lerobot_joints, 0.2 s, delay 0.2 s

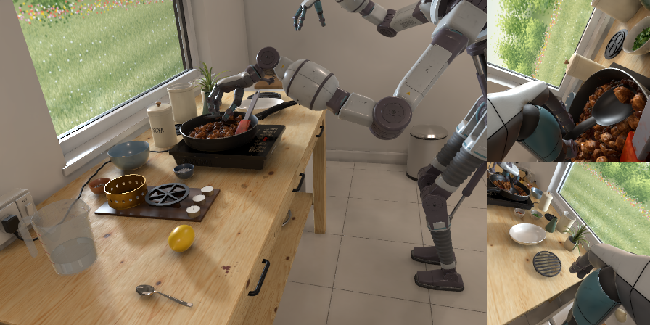R joints 73 57 -21 106 80 -92 -2, 681 -366 1214, 0 -1 -100, 82 57 -1, 119, tips 21 -14 152, 30 130 154, 6 130 155. L joints 55 40 -13 92 10 -68 -1, 860 541 1037, 24 55 -80, -97 8 -24, 13, tips 21 -39 153, 30 -72 155, 6 -72 154. Torso joints 497. Base. Camera 331 1749 1461, 32 -84 -43, -95 -31 -10
{"right_j1.pos": 73.1, "right_j2.pos": 57.5, "right_j3.pos": -21.3, "right_j4.pos": 106.2, "right_j5.pos": 79.5, "right_j6.pos": -91.8, "right_j7.pos": -2.0, "right_grip.pos": 100, "right_thumb_x.pos": 21.3, "right_thumb_y.pos": -13.7, "right_thumb_z.pos": 151.9, "right_index_x.pos": 29.9, "right_index_y.pos": 129.6, "right_index_z.pos": 153.6, "right_middle_x.pos": 5.8, "right_middle_y.pos": 130.3, "right_middle_z.pos": 154.5, "left_j1.pos": 55.3, "left_j2.pos": 40.0, "left_j3.pos": -13.4, "left_j4.pos": 92.3, "left_j5.pos": 9.8, "left_j6.pos": -68.4, "left_j7.pos": -1.2, "left_grip.pos": 11, "left_thumb_x.pos": 20.7, "left_thumb_y.pos": -38.8, "left_thumb_z.pos": 153.0, "left_index_x.pos": 30.3, "left_index_y.pos": -72.0, "left_index_z.pos": 154.7, "left_middle_x.pos": 6.0, "left_middle_y.pos": -72.4, "left_middle_z.pos": 154.0, "t1.pos": 497.2, "forward.pos": 0.0, "left.pos": 0.0, "turn_left.pos": 0.0}

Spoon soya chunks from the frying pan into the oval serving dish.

{"right_j1.pos": 73.1, "right_j2.pos": 57.5, "right_j3.pos": -21.2, "right_j4.pos": 106.2, "right_j5.pos": 79.6, "right_j6.pos": -91.8, "right_j7.pos": -2.0, "right_grip.pos": 100, "right_thumb_x.pos": 21.2, "right_thumb_y.pos": -13.5, "right_thumb_z.pos": 151.9, "right_index_x.pos": 30.0, "right_index_y.pos": 129.5, "right_index_z.pos": 153.6, "right_middle_x.pos": 5.7, "right_middle_y.pos": 130.2, "right_middle_z.pos": 154.5, "left_j1.pos": 59.9, "left_j2.pos": 38.5, "left_j3.pos": -11.8, "left_j4.pos": 86.4, "left_j5.pos": 17.3, "left_j6.pos": -75.8, "left_j7.pos": -2.2, "left_grip.pos": 0, "left_thumb_x.pos": 22.5, "left_thumb_y.pos": -55.0, "left_thumb_z.pos": 148.3, "left_index_x.pos": 28.7, "left_index_y.pos": -58.4, "left_index_z.pos": 149.9, "left_middle_x.pos": 6.0, "left_middle_y.pos": -69.8, "left_middle_z.pos": 153.2, "t1.pos": 497.2, "forward.pos": 0.0, "left.pos": 0.0, "turn_left.pos": 0.0}
